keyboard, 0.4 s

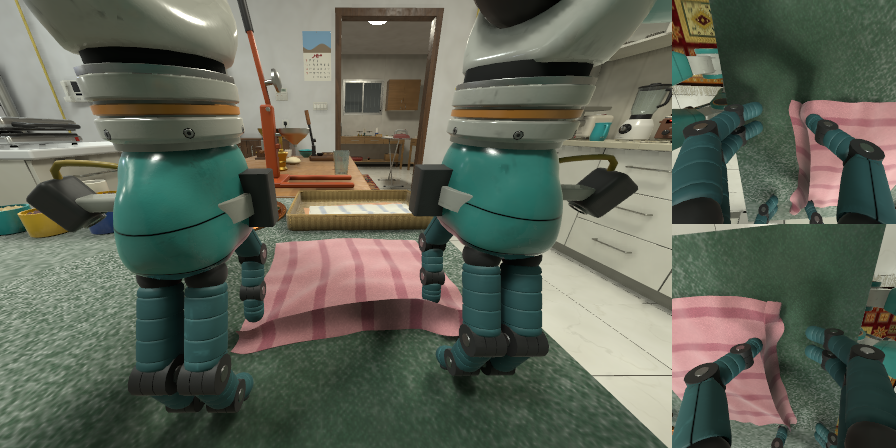R 97 151 154, 1 100 9, 1 9 -100, 46, tips 0 -32 146, 12 31 147, -12 31 147. L -76 152 132, 1 100 6, 0 -6 100, 47, tips 0 33 146, 12 -31 146, -12 -31 146. Base. Head 0 22. Camera 180, 0 38 93, 100 0 0

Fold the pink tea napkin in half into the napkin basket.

R> r15 s1 k1 L> r17 w1 k1 x1
